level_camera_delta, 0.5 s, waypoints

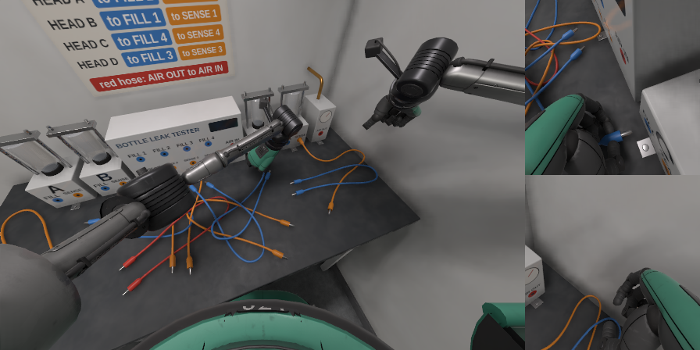R 303 299 420, -15 96 22, 82 -1 57, 13, tips 18 27 107, 17 67 108, 7 43 74, -10 40 66, -21 40 59. L 0 475 445, 17 89 42, 85 -35 39, 2, tips 18 -35 105, 19 -58 108, 7 -46 62, -10 -43 55, -23 -42 51. Base. Head 0 47. Camera 1349, 0 78 63, 100 0 0

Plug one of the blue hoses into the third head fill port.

R500500500500500500501t500500500i500500500m500500500r500500500l500500500 L492500523499499499498t502490494i501510495m500500500r500500500l501501500 B500500500
